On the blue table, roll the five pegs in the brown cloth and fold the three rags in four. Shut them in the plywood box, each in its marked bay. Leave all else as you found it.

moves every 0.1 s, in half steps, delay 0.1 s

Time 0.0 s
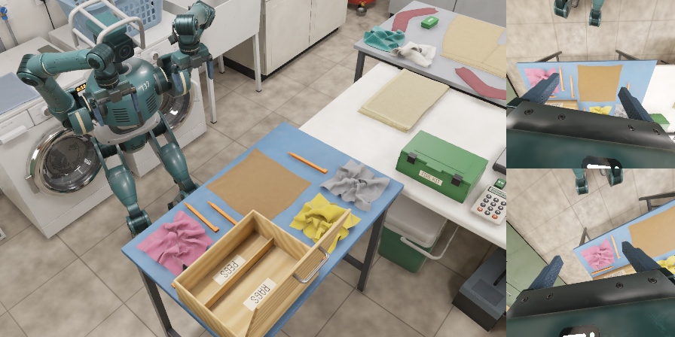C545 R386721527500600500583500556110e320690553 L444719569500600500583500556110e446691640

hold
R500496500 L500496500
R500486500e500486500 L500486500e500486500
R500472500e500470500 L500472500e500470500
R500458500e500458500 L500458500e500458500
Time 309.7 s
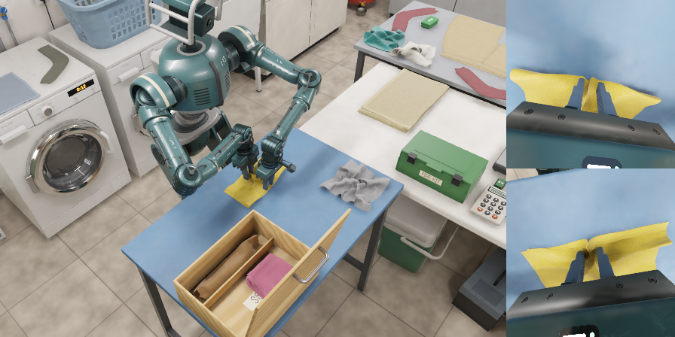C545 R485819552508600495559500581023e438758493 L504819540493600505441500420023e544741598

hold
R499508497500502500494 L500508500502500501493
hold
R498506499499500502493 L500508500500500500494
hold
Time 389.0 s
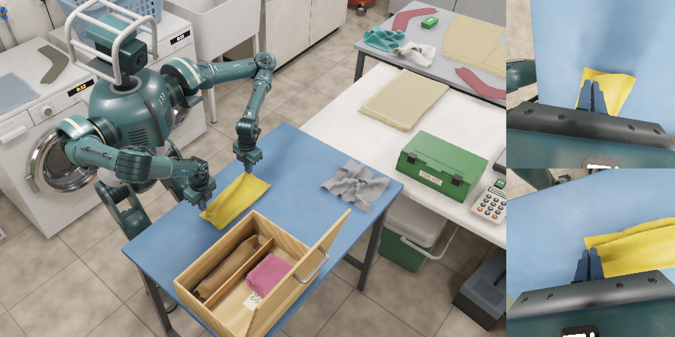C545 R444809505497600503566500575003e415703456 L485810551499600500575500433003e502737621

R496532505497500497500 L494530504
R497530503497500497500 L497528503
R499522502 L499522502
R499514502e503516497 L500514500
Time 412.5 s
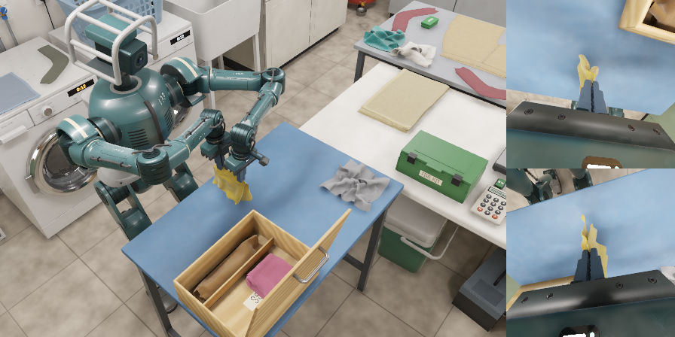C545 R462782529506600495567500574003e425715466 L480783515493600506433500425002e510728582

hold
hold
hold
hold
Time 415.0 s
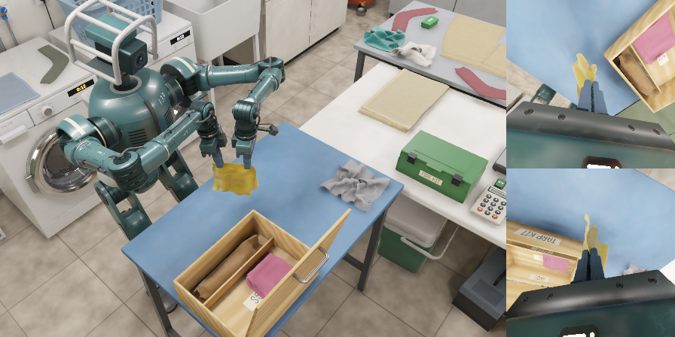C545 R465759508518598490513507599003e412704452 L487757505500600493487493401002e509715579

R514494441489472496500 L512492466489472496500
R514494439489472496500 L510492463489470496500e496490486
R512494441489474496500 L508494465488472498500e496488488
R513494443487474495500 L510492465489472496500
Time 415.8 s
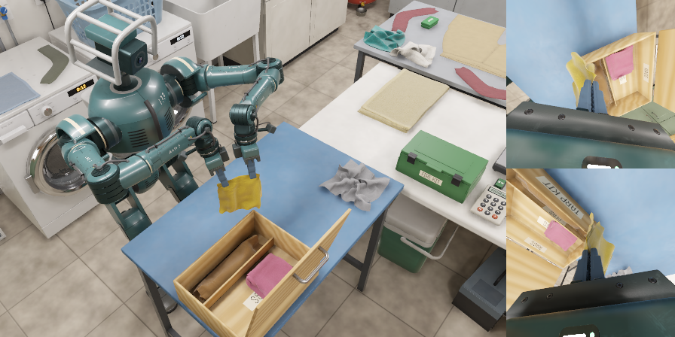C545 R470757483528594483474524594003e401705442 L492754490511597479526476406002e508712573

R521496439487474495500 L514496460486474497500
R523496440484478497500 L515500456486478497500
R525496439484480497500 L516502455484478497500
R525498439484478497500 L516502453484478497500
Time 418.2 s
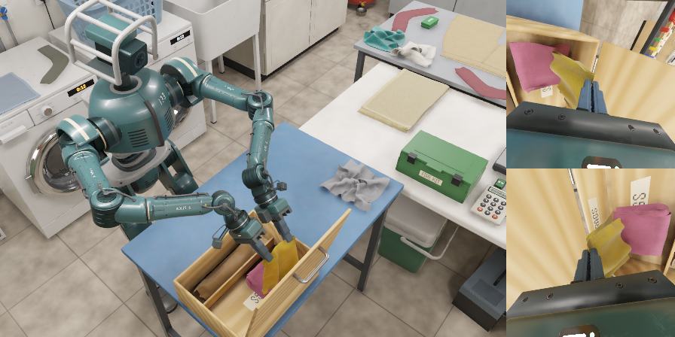C545 R502773426557573461446568548003e398722436 L518774443544573449555432451002e498727546

hold
hold
hold
hold
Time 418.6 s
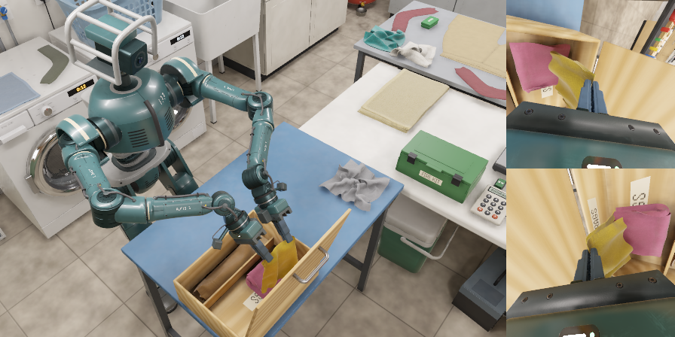C545 R502773426557573461446568549003e398722436 L518774443544573449555432451002e498728546

hold
hold
hold
hold
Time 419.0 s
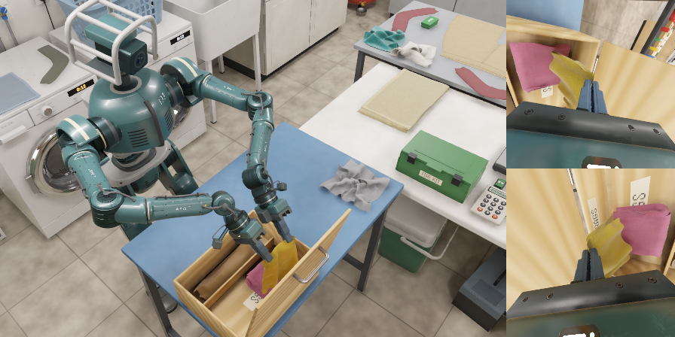C545 R502773426557573461446568549003e398722436 L518774443544573449555432451002e498728546

hold
hold
hold
hold
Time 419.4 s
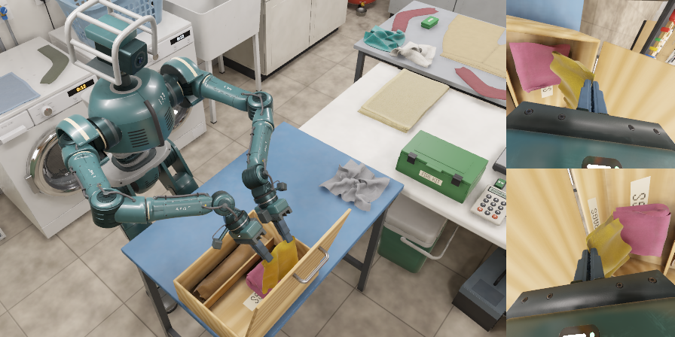C545 R502773426557573461446568549003e398722436 L518774443544573449555432451002e498728546

hold
hold
hold
R506502496 L503502497499500497500
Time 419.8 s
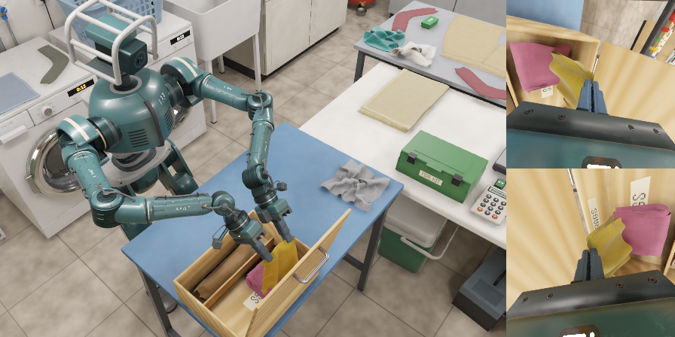C545 R502773426557573461446568549003e398722436 L518774443544573449555432451002e498728546

R509506492 L509506492
R515510488499500497500 L513510487499500497500
R518514485497500497500 L518510485497500497500
R519514481497500497500 L518512483496500494500
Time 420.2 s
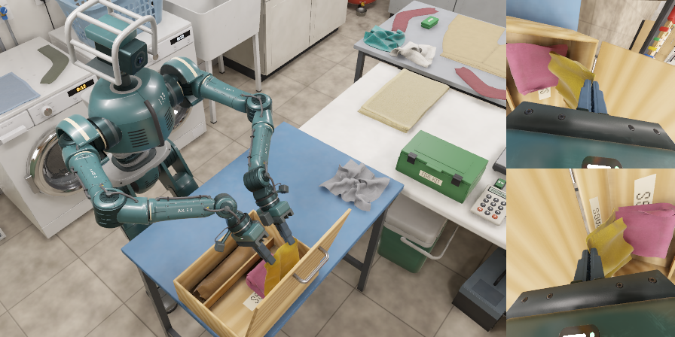C545 R505775424557572461446569548003e399723436 L520775441545572448554431452002e498728545

R519512481497500497500 L518512483
R521510482497500497500 L519510481498500495500
R521508482495500496500 L521506482496500494500
R522506480496500494500 L522506480494500494500
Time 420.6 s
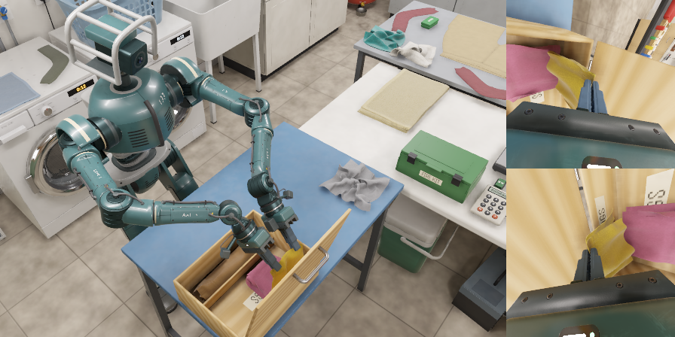C545 R509777420559570459448571547003e402726438 L524777437548570446552428453002e496731542

R521506482496500494500 L521508482495500496500
R516512484 L518512485497500497500
R511518491499500497500 L512518489
R506518496 L506518496
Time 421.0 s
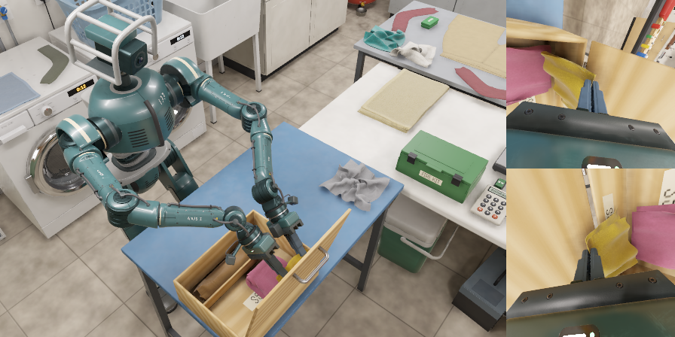C545 R513779417561567458450574545003e405728441 L528779434549567444550426455002e493733539

R501514496 L501516496
R501510498
L500504500
hold
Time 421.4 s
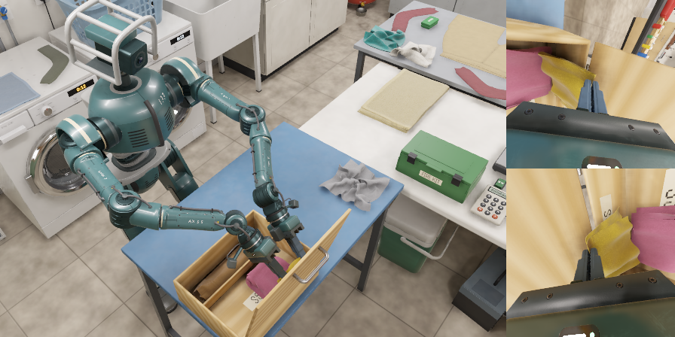C545 R513782416561567458450574545003e406731441 L528782433550567444549426455002e492735538

hold
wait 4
R494500504 L497500503
R490502509501500503500e494490494 L490500509501500503500e508490509
R483502513501500504500e488486492 L484502516
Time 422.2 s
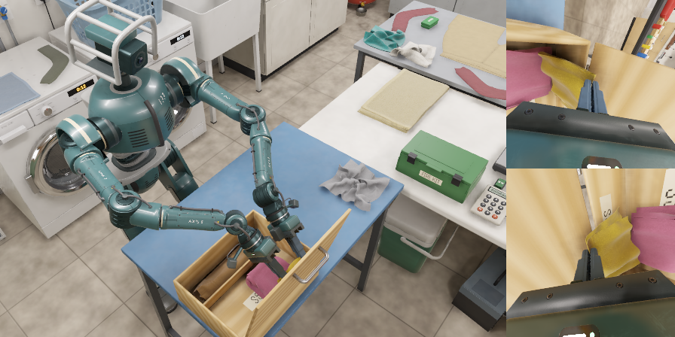C545 R513782416561567458450574545003e406730441 L528782433550567444550426455002e492735538

R479502518502500505500 L481504519503500503500
R476506519504500506500 L478506520504500506500
R478506522505500504500 L478504520504500506500
R478508522504500506500 L478506520504500506500
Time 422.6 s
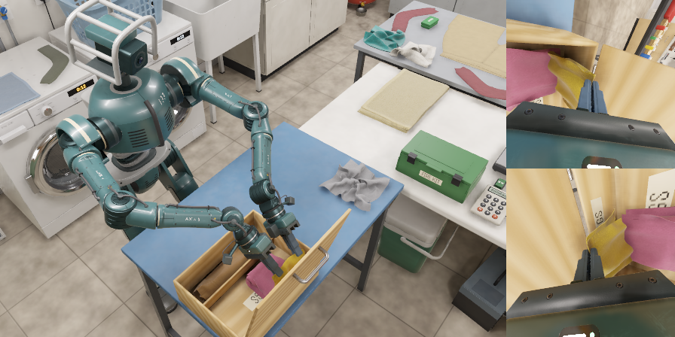C545 R509783420559569459448572546003e403728439 L524783437548569446552428454002e495733541

R478510522504500506500 L478510520504500506500
R478510520506500506500 L479512518506500506500
R479512518506500506500 L479514518506500506500
R481516519506500508500 L477514518506500508500
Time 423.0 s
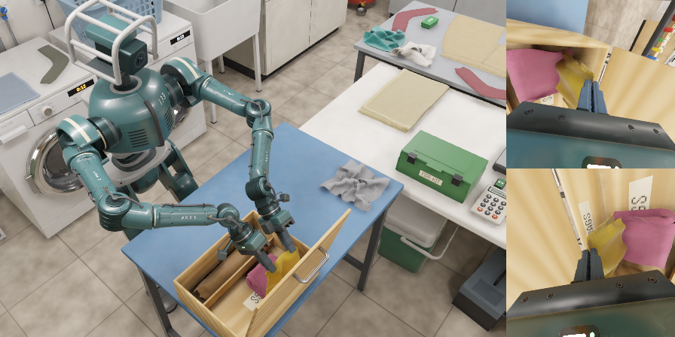C545 R504784424556573461445568549003e400728437 L520785441545573448555432451002e497733544

R482520517506500508500 L481518519506500508500
R482522517508500509500 L483522518508500507500
R482522515508500507500 L482524515508500507500
R485518512506500506500 L485518512506500506500
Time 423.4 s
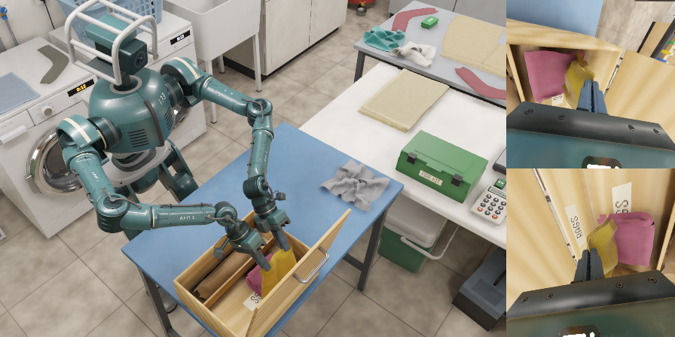C545 R500788428552578464442563552003e399729436 L516788445541577452558437448002e498734546

R490512509 L491512508504500506500
R496506505501500503500 L496506505
hold
L500500500
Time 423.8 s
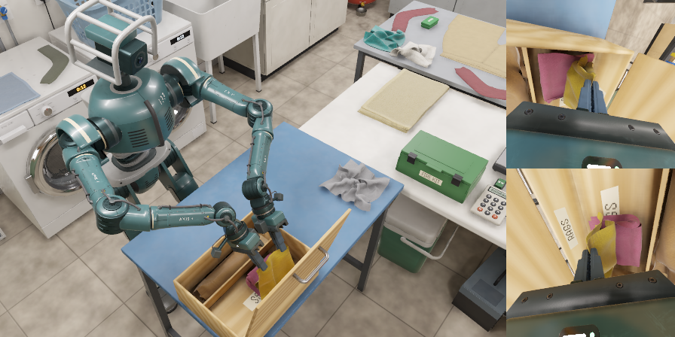C545 R498791430549580467440559554003e399729436 L514791447538581454560441446002e498735546

hold
hold
R496504505502500501500 L497504503501498503500
R493510508505500504500 L492510506503498503500
R488518511506498506500 L486518510506500506500e499498497
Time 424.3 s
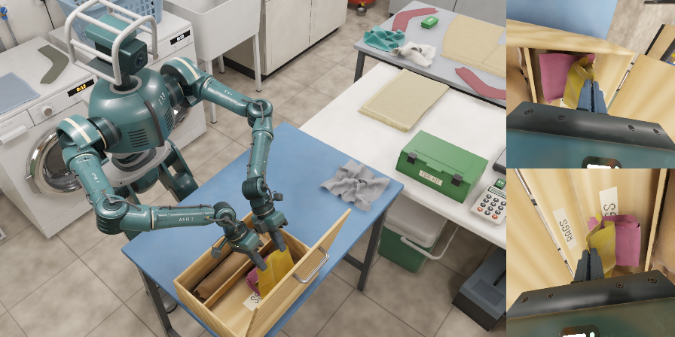C545 R497791430549581467439558554003e399730436 L513792447537581455561442446002e498735546

R485522514508498507500 L483524513508500507500
R484526516509500510500 L484524516508500509500
R484526516511500510500 L482526515509500511500
R485526514511500512500e501500503 L485526514511500512500
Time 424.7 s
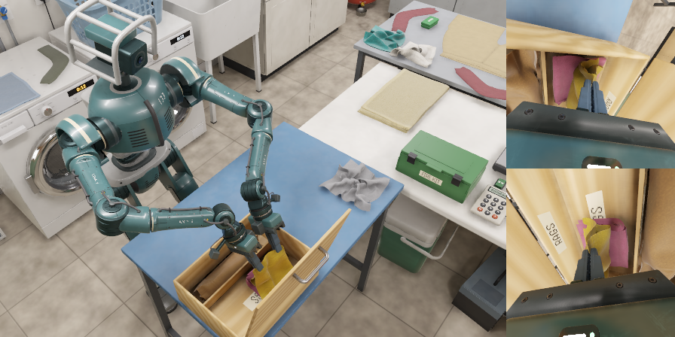C545 R494796433544586473436551557003e398731436 L510796450533585459564448443002e498736546

R485526514511500512500 L483528513513500513500
R487526514513500513500 L485526514513500513500
R485528514513500513500 L487528514512500515500
R485530512512500515500 L487530513512500515500
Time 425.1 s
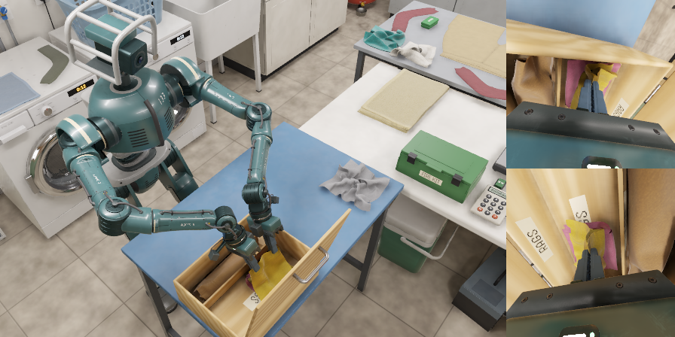C545 R491802436536591480432540561003e399732437 L507802453525591467568459439002e497738545

R488528511512500515500 L488530511512500515500
R490522509511500512500 L490522509511500510500
R494518506508500507500 L493516508508500507500
R497510503505500504500 L495510502
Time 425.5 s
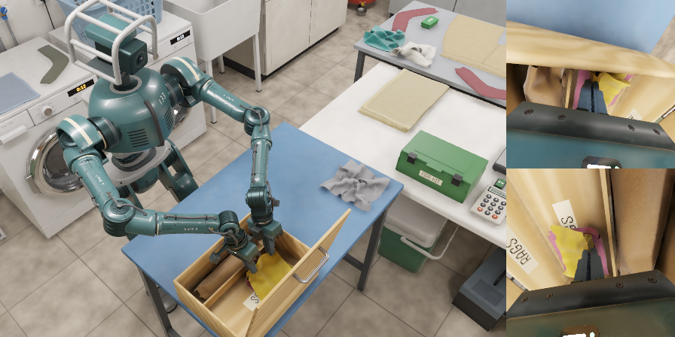C545 R489807438528595488429529564003e401735438 L504807455516595474572470437002e495741543

L497504501501500503500
L500500500
hold
R500500500498500499504 L500500500500500500510
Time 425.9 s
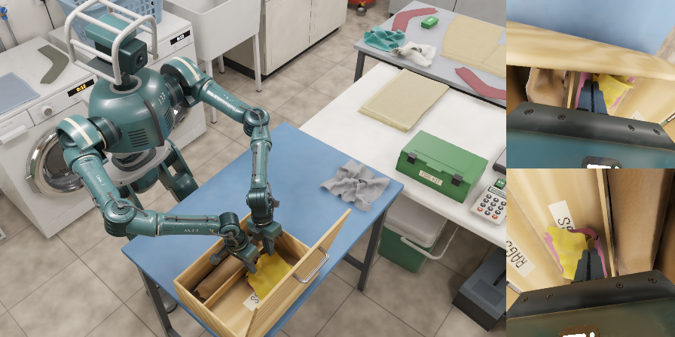C545 R489808438526596489428527564003e402736439 L504808455515596475572472436002e495741543

L500500500500500500505
R500500500500500500506 L500500500
L500500500500500500496
L500500500500500500505
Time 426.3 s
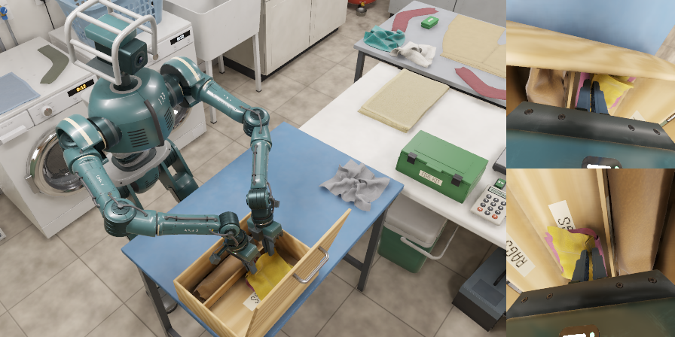C545 R489808438527596489428528564008e401736439 L504808455515596475572472436004e495742543

R500500500
R500500500500500500504 L500500500500500500504
hold
R500500500500500500505 L500500500500500500505
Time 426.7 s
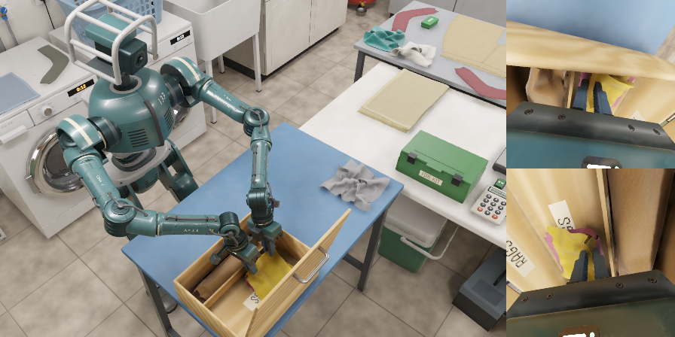C545 R489808438527596489428527564012e401736439 L504808455515596475572472436012e495742543

hold
R500498500
R498494499 L499494502
R496488501 L499488504
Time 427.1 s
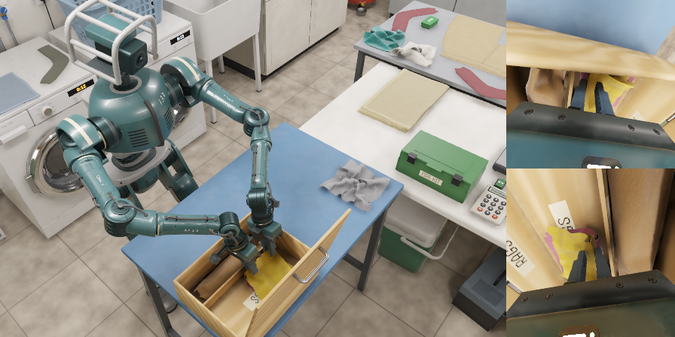C545 R489808438527596489428527564017e401736439 L504808455515596475572472436017e495742543

R495480502 L499480504
R493476502500500500503 L496476505500500500503
R493474502 L496474507
R492474504 L497474508
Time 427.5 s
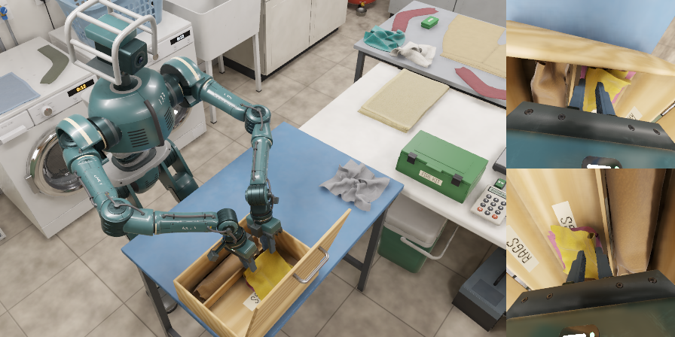C545 R487804438527596489428528564020e400734438 L503804456515596475572472436020e496740544

R492468504 L497468508
R490464503 L497462509
R488456504 L495454513e514470515
R487450506e488466492 L495450513e510478508
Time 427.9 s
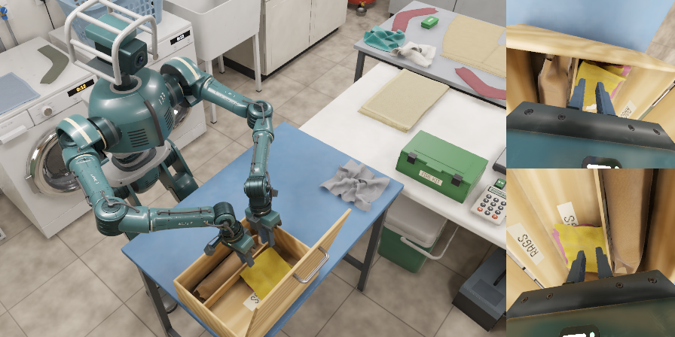C545 R485797439527596489428528564020e398731436 L503797458515596475572472436020e498737546

R486444504 L497444516e512470515
R486442504500500500503 L497444516500500500503e512462515
R485444506 L498442518e513466519
R487438506500500500503 L500438519e511472517
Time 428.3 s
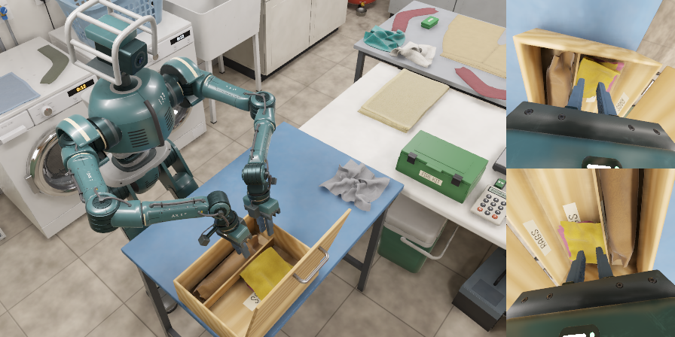C545 R483785440527596489428528564023e395725434 L502785461515596475572472436023e500730549

R490442505 L500444519e507472515
R490454505 L499454515
R493474502 L499474508
hold
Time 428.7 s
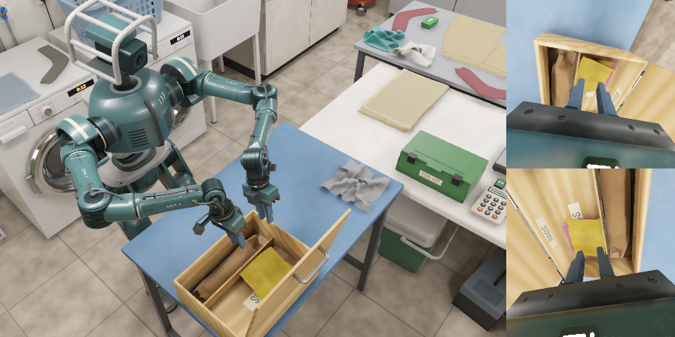C545 R480774441527596488428528564024e392719433 L502774465515596475572472437023e502724553

L500500500
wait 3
B500501500
B500503501
B500507501
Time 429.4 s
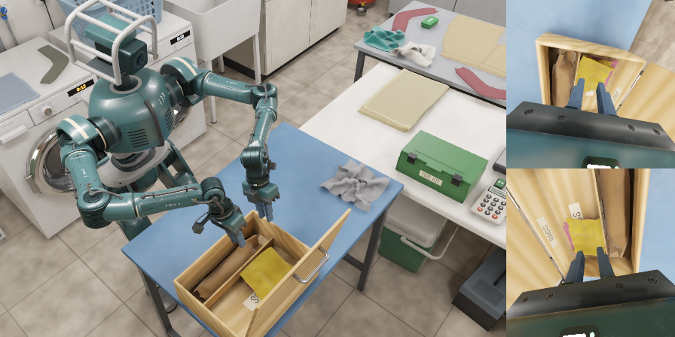C545 R480774441527596489428528564024e392718433 L502774465515596475572472436023e502724553

B501511502
B501516503
B501519504
B501522504
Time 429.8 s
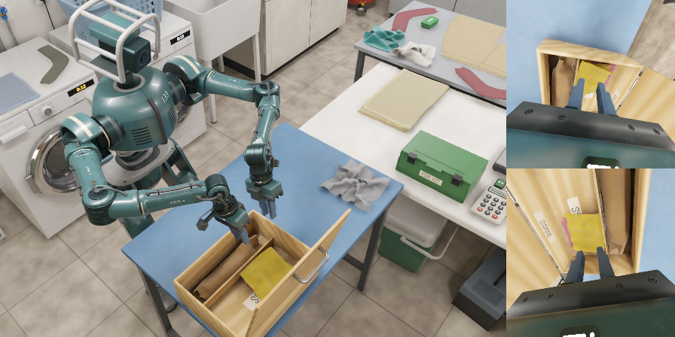C545 R484774445527596489428528564024e396718436 L505774468515596475572472437023e505724557

B502526505
B502529505
B502531506
B502534507
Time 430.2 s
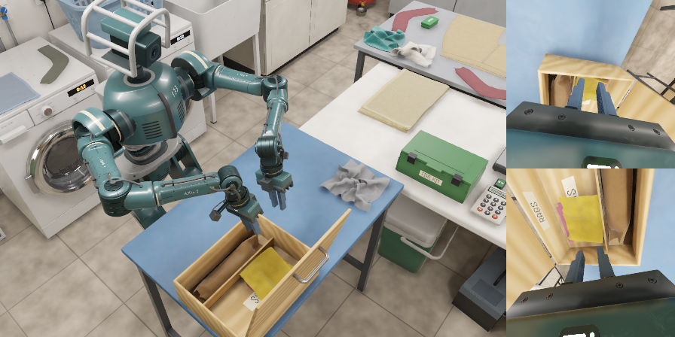C545 R493774453527596489427528563024e405718443 L514774477515596475573472438023e513724566

B502535507
B502537507
B502539507
B502540508
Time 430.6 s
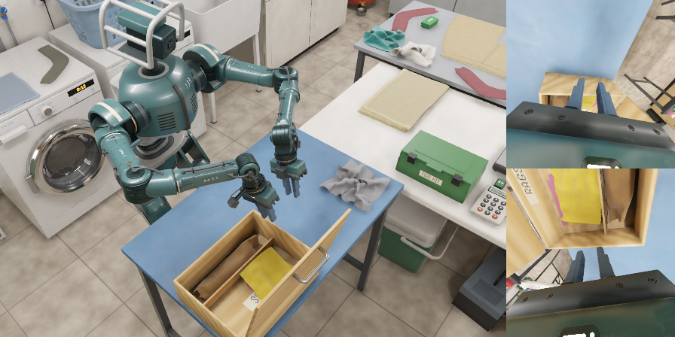C545 R505774466527596490426528561024e417718454 L525774490516596476574472439023e523724579

B502540508
B502541508
B502540507
B502539507
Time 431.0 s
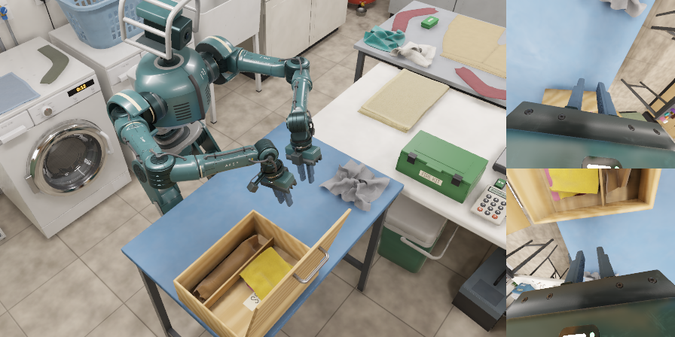C545 R519774481527596490425528559024e431718467 L538774506516596476576472441023e534724594

B502538507
B502537507
B502535507
B502533507
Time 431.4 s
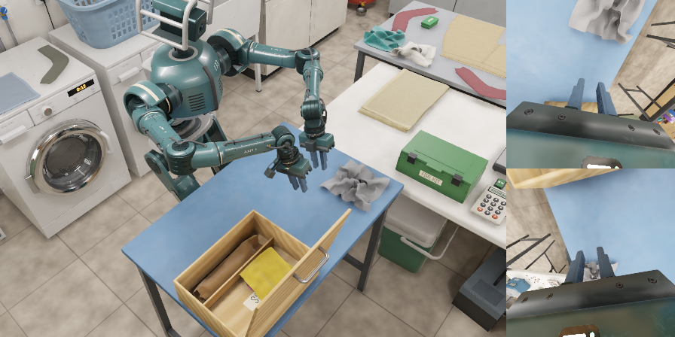C545 R531774495527596491423528558024e444718480 L550774520517596476577472443023e544724608

B502531506
B502529505
B501525505
B501521504
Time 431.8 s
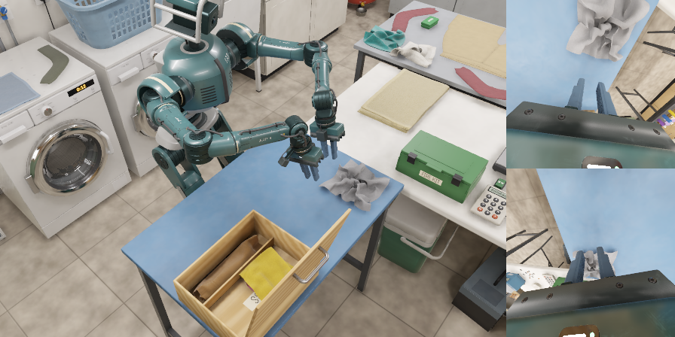C545 R542774507528596491422528557024e455718490 L560774533517596477578472444023e552724621

B501518503
B501514503
B501511502
B500506501
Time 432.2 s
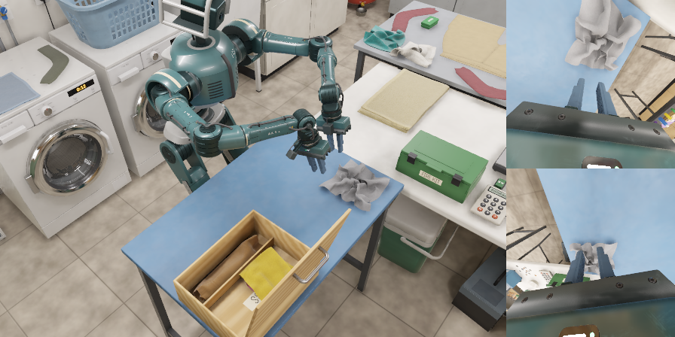C545 R548774514528596491422528556024e461718496 L566774540518596477579472445023e557724628

hold
hold
hold
hold
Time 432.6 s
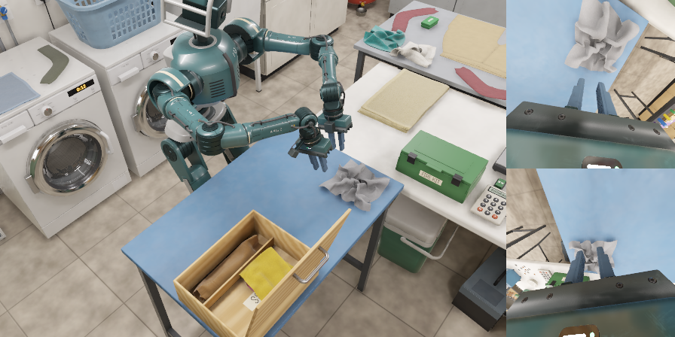C545 R549774516528596492422528556024e462718498 L567774541518596477579472445023e558724629

hold
R502506505499502502503 L506506506502500501503
R507514511501504504506 L512514515506502502506
R513528523501506511500 L524528527509504503500
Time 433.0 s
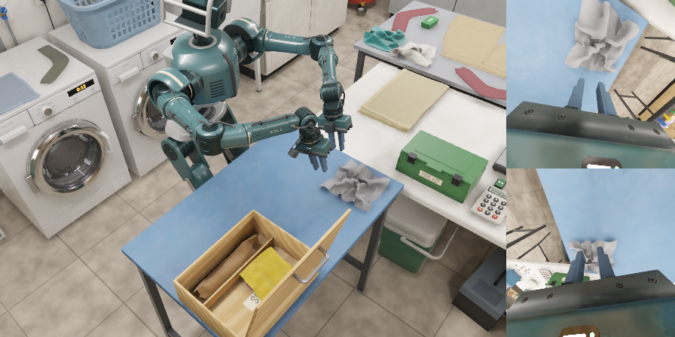C545 R549774516527596491422527556024e462718498 L567774542518596477579472445026e558724629

R517536531502506513504 L534536537511506506504
R519542536501508515500 L540542545513506506500
R521546537501510517503 L541546548514506507504
R521550537503508516500 L540550545514506507500
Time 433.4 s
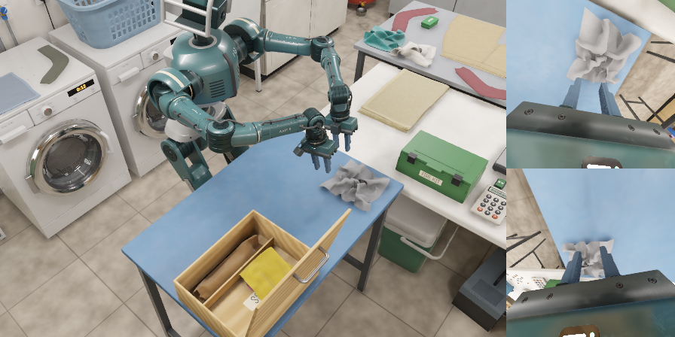C545 R552781522519598491422520560034e470721504 L573781549513598484577480440033e559727633

R520552534506506515500 L539552541514506507500
R519556532506506513500 L534556537512504508500
R518560534507504511503 L531560534512504508503
R517560531508504509500 L529560531509504510500
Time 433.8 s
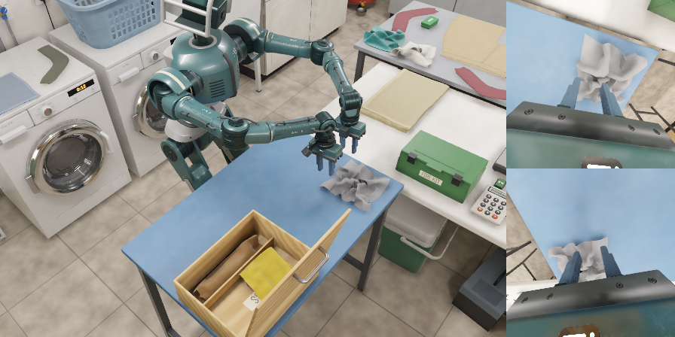C545 R556792529507600494424510564037e480728514 L581792558507600493576490436037e560732634

R516554529510504508500 L526556528508504509500e497522490
R512542521506502506500 L520542522506502506500e496512492
R507526515505500504500 L514526513
R504512508 L506512506502500501500
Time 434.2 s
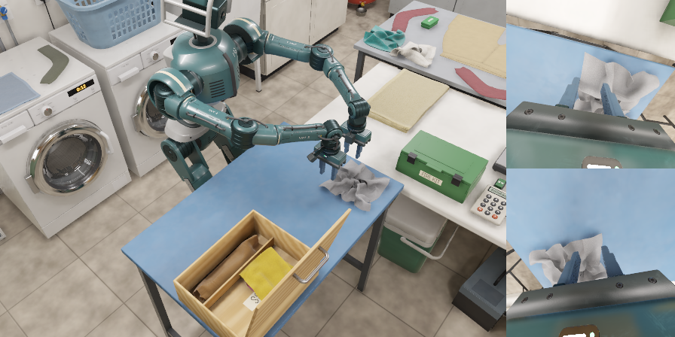C545 R559803535501600499425501566040e486735523 L587803564501600499575499433040e559737633

hold
hold
hold
R501512498500504500500 L501510503500504500500
R501526496500506500500 L503524510500506500500
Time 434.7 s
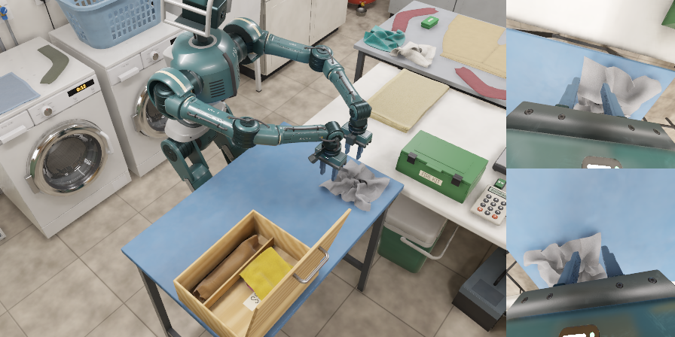C545 R559805536500600500425500566040e486736524 L587805565500600500575500433040e558737633

R499538496498508499500 L505538516500508500500
R499540496498508499500 L507542517500510500500
R499538496500508500500 L506538513500510500500
R501532496500506500500 L505532510500506500500
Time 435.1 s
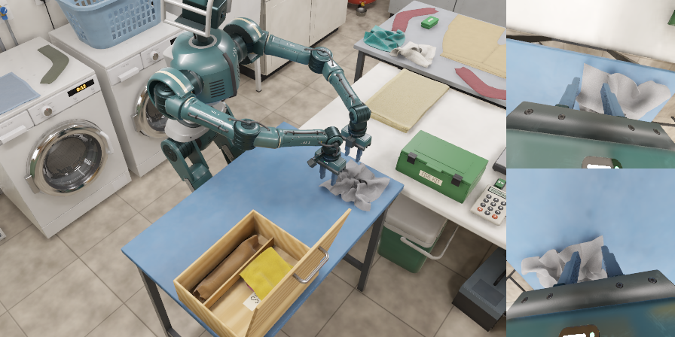C545 R559811535500600500429500570040e487740526 L588811567500600500571500429040e558741634

R501524498 L503522503
R500518500 L502516501
R500512500 L501512498
R500510500 L501512496
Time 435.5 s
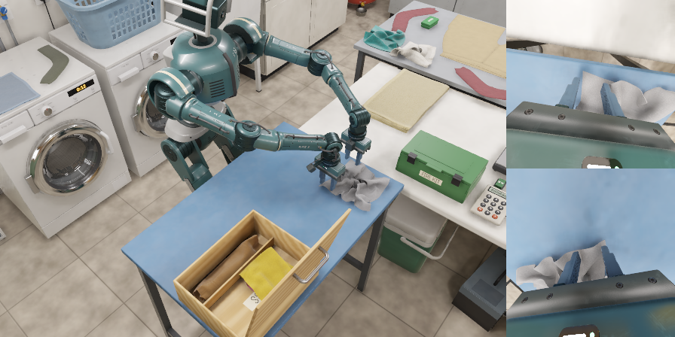C545 R559817535500600500431500572040e487743528 L589816568500600500569500427040e558743634

R500508500e503498503 L504510495
R500508500 L504506495
R500504500 L503504497
R500504500 L503504499
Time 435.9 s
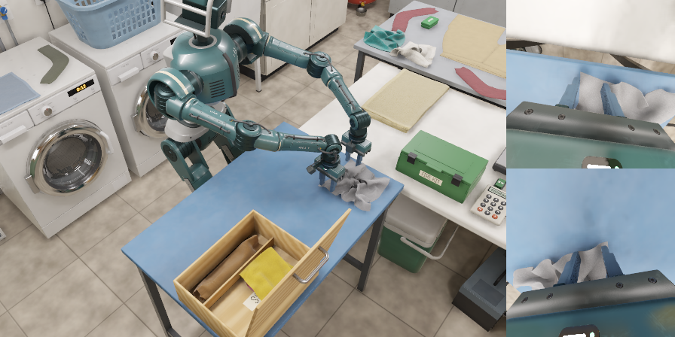C545 R559819535500600499430501572040e487743528 L590818568500600500569500427040e557745633

hold
hold
hold
L501496498
L501494498
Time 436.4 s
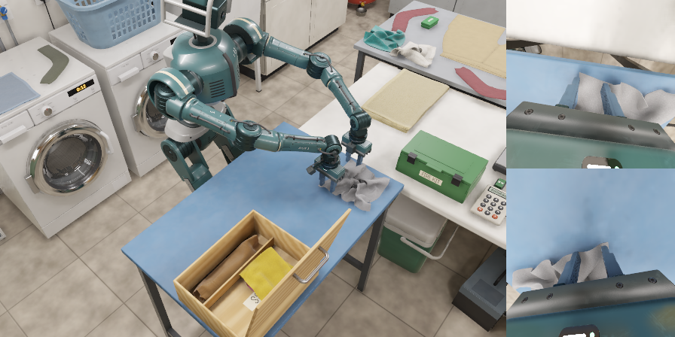C545 R559819535500600500430500572040e487744528 L590819567500600500569500427040e557745632

L501494496
L503496497
L504500495
L503504497
